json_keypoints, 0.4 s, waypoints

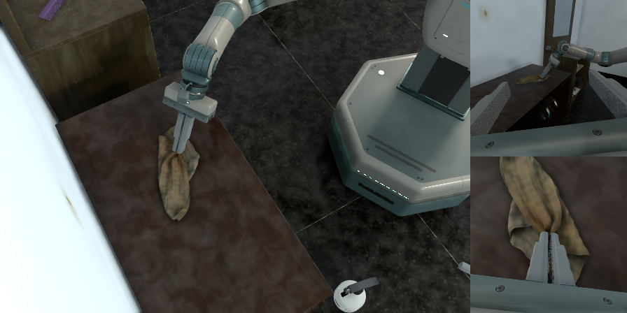R 687 -517 532, 51 4 -86, 10 -99 2, 4. L 630 176 807, 4 -100 -7, -98 -5 21, 128. Camera 1133 -57 1664, -40 -25 -88, -55 83 1
{"right": {"points": [624.8, -521.5, 634.8, 685.4, -505.1, 531.9, 687.8, -528.5, 532.3]}, "left": {"points": [625.2, 295.2, 815.7, 557.4, 171.7, 822.9, 701.9, 179.4, 791.5]}}

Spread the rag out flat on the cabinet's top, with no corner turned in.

{"right": {"points": [634.6, -533.3, 662.0, 695.6, -518.2, 559.2, 697.7, -539.6, 559.6]}, "left": {"points": [625.2, 295.5, 815.5, 557.5, 172.1, 822.7, 702.0, 179.7, 791.5]}}
